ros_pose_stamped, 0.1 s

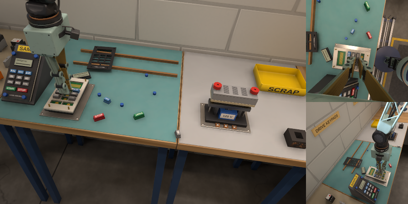R 571 -97 95, 0 -3 -100, -100 -1 0, 12. Camera -35 -449 669, 71 5 -70, 13 -99 6
pose: {position: {x: 0.5709, y: -0.0971, z: 0.0946}, orientation: {x: 0.710, y: -0.704, z: 0.009, w: 0.009}}
gripper: {position: 0.0121}

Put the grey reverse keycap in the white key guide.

pose: {position: {x: 0.5693, y: -0.0864, z: 0.0866}, orientation: {x: 0.708, y: -0.706, z: -0.001, w: 0.000}}
gripper: {position: 0.0084}
